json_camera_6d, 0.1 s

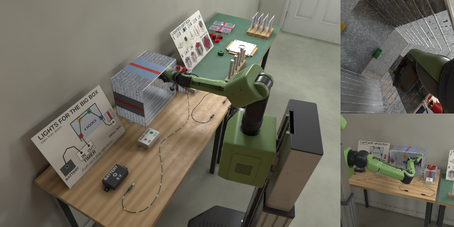R -55 -220 1705, -39 21 90, -52 -85 -3, 0, tips 17 35 106, 19 55 109, 7 45 63, -10 43 56. Base. Camera 1133, -1 -73 -68
{"arm": {"position": [-0.055, -0.220, 1.705], "rotation": [-0.760, 0.477, -0.443, -0.520, -0.854, -0.026], "gripper": 0.000, "thumb": [0.017, 0.035, 0.106], "index": [0.019, 0.055, 0.109], "middle": [0.007, 0.045, 0.063], "ring": [-0.010, 0.043, 0.056]}, "base": [0.000, 0.000, 0.000]}

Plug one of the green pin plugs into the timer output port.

{"arm": {"position": [-0.072, -0.222, 1.710], "rotation": [-0.731, 0.466, -0.498, -0.508, -0.859, -0.059], "gripper": 0.000, "thumb": [0.020, 0.055, 0.094], "index": [0.023, 0.036, 0.094], "middle": [0.007, 0.045, 0.063], "ring": [-0.010, 0.043, 0.056]}, "base": [0.000, 0.000, 0.000]}
